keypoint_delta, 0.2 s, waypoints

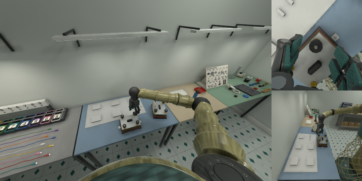R -13 693 540, 0 100 0, 69 0 -72, 68. Base. Camera 831, 0 64 77, 100 0 0

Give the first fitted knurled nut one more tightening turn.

R504465486498501504504500497 B500500500
